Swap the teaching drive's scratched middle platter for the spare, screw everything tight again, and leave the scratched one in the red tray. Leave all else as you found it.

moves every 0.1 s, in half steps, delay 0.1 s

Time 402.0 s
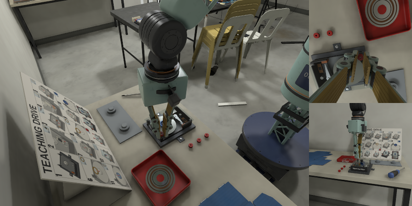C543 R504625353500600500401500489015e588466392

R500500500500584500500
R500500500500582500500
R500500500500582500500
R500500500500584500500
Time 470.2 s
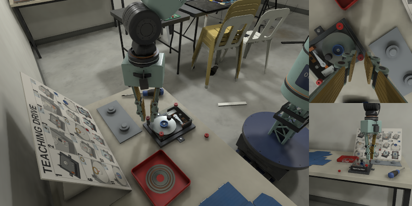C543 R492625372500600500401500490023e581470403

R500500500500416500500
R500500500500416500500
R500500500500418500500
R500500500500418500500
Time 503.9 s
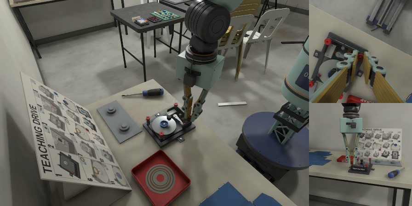C543 R533624372500600500568500427015e599446400

R500504500500584500500
R500504500500584500500
R500504500500584500500
R500504500500584500500
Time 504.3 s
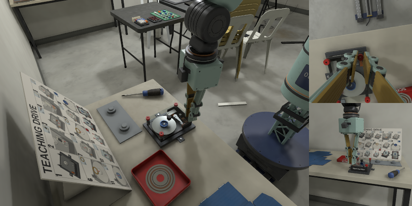C543 R533624372500600500506500400015e599446400

R500504500500584500500
R500504500500584500500
R500504500500582500500
R500504500500582500500
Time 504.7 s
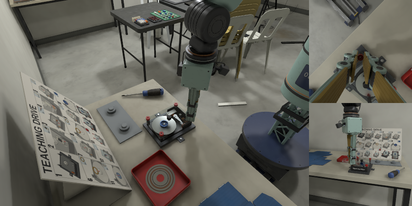C543 R533624372500600500454500411015e599447400

R500504500500584500500
R500504500500584500500
R500504500500584500500
R500504500500584500500
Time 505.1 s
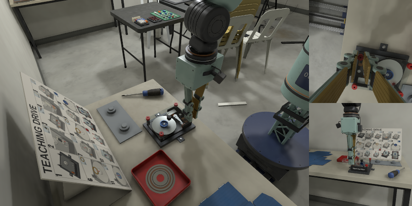C543 R533624372500600500411500454015e599447400

R500504500500584500500
R500504500500584500500
R500504500500584500500
R500504500500584500500
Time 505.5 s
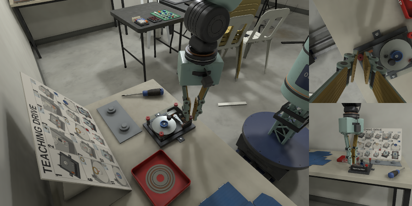C543 R533624372500600500402500521015e599447400

R500504500500584500500
R500504500500584500500
R502504500500584500500
R502504500500574500500
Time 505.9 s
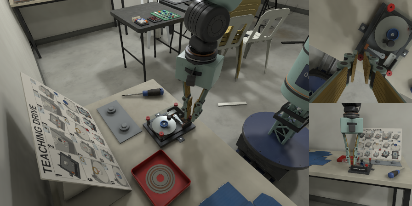C543 R533624372500600500427500568015e599446401

R502504500500544500500
hold
hold
R500504500500500500510
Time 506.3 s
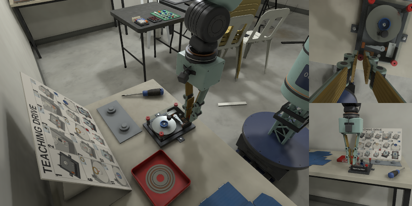C543 R533624372500600500441500581015e599446401

R500504500500500500508
hold
hold
hold
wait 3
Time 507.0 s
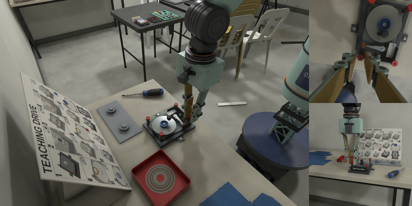C543 R533625372500600500441500581023e599447400

R502498500500498500500
R500500500500476500500
R500500500500442500500
R500500500500422500500
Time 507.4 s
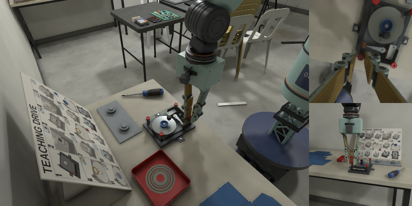C543 R533625372500600500421500562023e599447400

R500500500500416500500
R500500500500416500500
R500500500500416500500
R500500500500416500500
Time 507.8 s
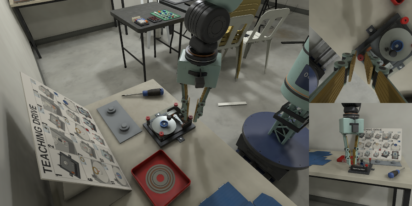C543 R533625372500600500401500512023e599447400

R500500500500418500500
R500500500500418500500
R500500500500418500500
R500500500500416500500
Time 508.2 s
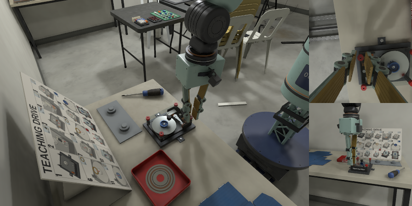C543 R533625372500600500412500452023e599447400

R500500500500416500500
R500500500500418500500
R500500500500418500500
R500500500500416500500
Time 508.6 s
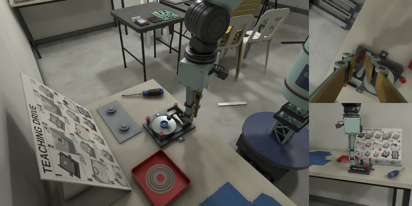C543 R533625371500600500456500410023e599447400

R500500502500416500500
R500500500500416500500
R500500500500418500500
R500500500500418500500
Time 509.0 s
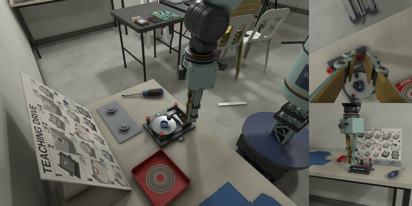C543 R533625372500600500517500401023e599447401

R500500500500416500500
R500500500500416500500
R500500500500418500500
R500500500500418500500
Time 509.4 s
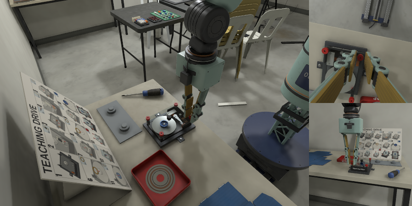C543 R533625372500600500571500429023e599447400

R500500500500416500500
R500500500500416500500
R500500500500416500500
R500500500500418500500
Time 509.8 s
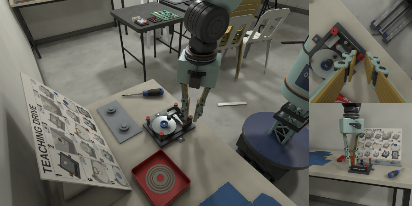C543 R533625372500600500599500484023e599447400

R500500500500418502500
R500500500500416500500
R500500500500416500500
R500502500500418500500
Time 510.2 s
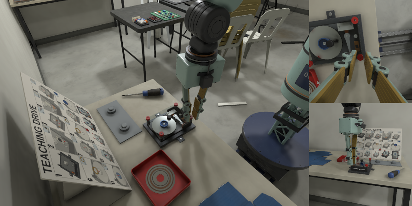C543 R533625372500600500586500551023e599447400

R500500500500418500500
R500500500500416500500
R500500500500416500500
R500500500500418500500
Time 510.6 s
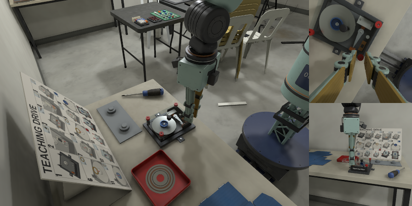C543 R533625372500600500547500588023e599447400

R500500500500418500500
R500500500500416500500
R500500500500420500485
R500500500500448500500
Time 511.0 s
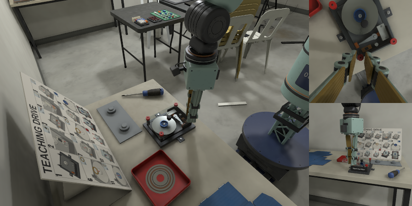C543 R533625372500600500488500599022e599447400

R500500500500480500500
hold
R500500500500506500500
R500500500500532500500
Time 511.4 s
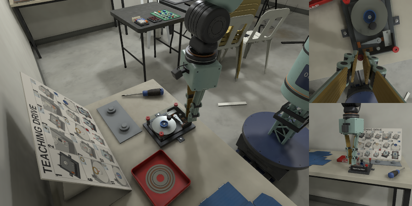C543 R533625372500600500480500598015e599447400

R500500500500564500500
R500500500500580500500
R500500500500584500500
R500500500500582500500
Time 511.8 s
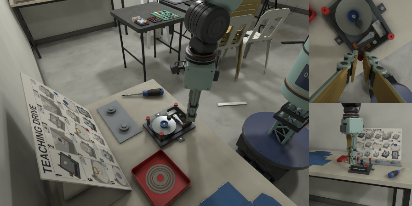C543 R533625372500600500533500594015e599447400

R500500500500582500500
R500500500500584500500
R500500500500584500500
R500500500500582500500
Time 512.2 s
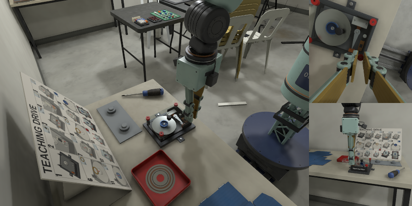C543 R533625372500600500582500558015e599447400

R500500500500584500500
R500500500500584500500
R500500500500584500500
R500500500500582500500
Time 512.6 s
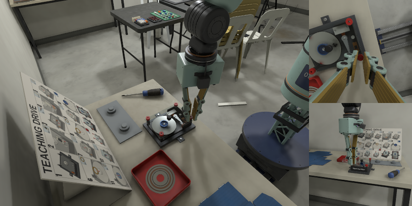C543 R533625372500600500600500491015e599447400

R500500500500582500500
R500500500500584500500
R500500500500584500500
R500500500500584500500
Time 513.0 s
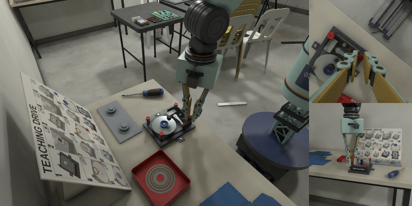C543 R533625372500600500576500435015e599447400

R500500500500582500500
R500500500500582500500
R500500500500584500500
R500498500500584500500
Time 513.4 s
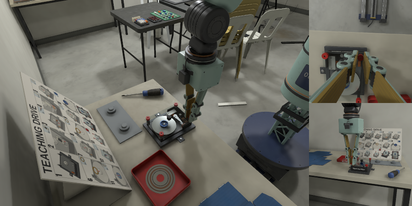C543 R533625372500600500532500405015e599447400

R500498500500584500500
R500498500500582500500
R500498500500582500500
R500498500500584500500
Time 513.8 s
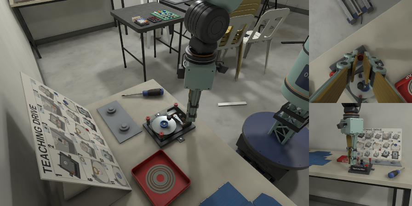C543 R533625372500600500471500404015e599447400

R500498500500584500500
R500498500500582500500
R500498500500582500500
R500498500500584500500
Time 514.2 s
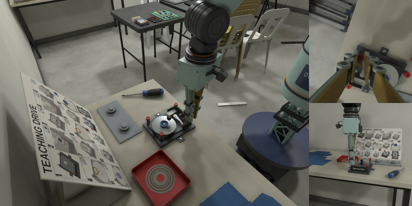C543 R533625372500600500421500439015e599447400

R500498500500584500500
R500498500500584500500
R500498500500584500500
R500498500500582500500
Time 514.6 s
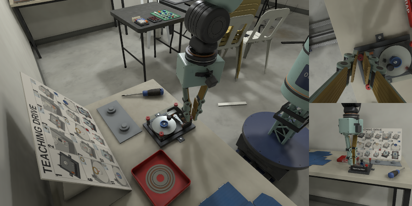C543 R533625372500600500400500497015e599447400

R500498500500582500500
R500498500500584500500
R500498500500584500500
R500498500500582500500
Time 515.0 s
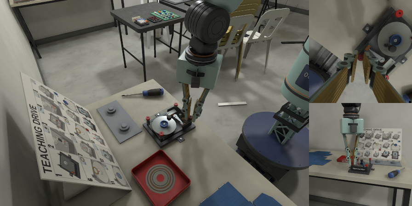C543 R533625372500600500417500555015e599447400

R500498500500576500500
R500498500500546500500
hold
hold
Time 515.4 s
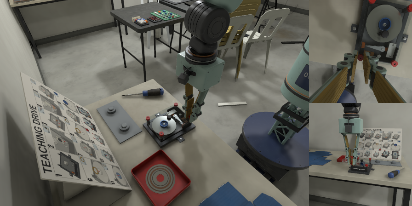C543 R533625372500600500441500581015e599447400

R500498500500500500500
hold
R500498500500500500510
R500498500500500500508
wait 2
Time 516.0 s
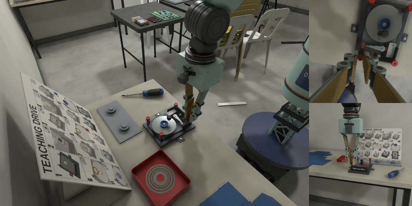C543 R533625372500600500441500581023e599447400

R500500500500492500500
R500502500500462500500
R502502500500432500500
R502500500500418500500
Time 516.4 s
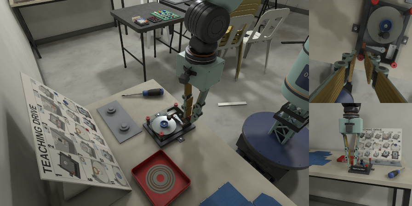C543 R533625372500600500428500569023e599447400

R500500500500416500500
R500500500500416500500
R500500500500416500500
R500498500500418500500
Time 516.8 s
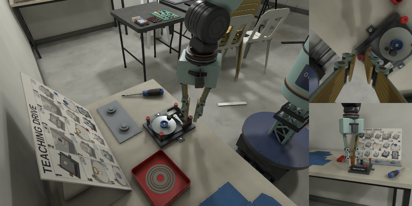C543 R533625372500600500401500513023e599447400

R500500500500418500500
R500502500500416500500
R500500500500416500500
R500500500500418500500
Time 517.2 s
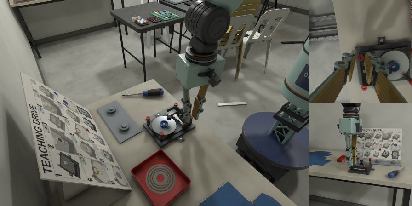C543 R533625372500600500412500453023e599447400

R500500500500418500500
R500500500500416500500
R500500500500416500500
R500500500500418500500
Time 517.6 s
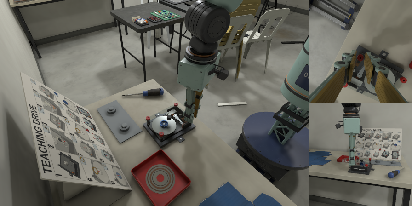C543 R533625372500600500455500411023e599447400

R500500500500418500500
R500500500500416500500
R500500500500416500500
R500500500502418500500
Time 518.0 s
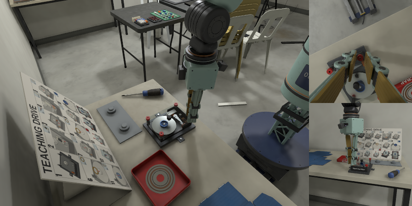C543 R533625371500600500523500403023e599447400

R500500502502418500500
R500500500500416500500
R500500500500416500500
R500500500500416500500
